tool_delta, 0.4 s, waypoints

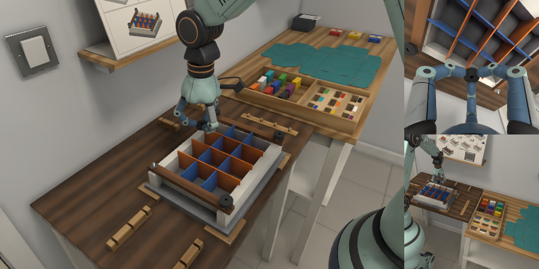R -8 419 577, 0 100 1, -54 1 -84, 24, tips 0 -20 131, 17 9 132, -17 10 132. Base. Camera 554, -1 61 79, 100 2 0

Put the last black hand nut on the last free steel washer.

R481553501500500440485t500504498i492496495m508496495 B500500500
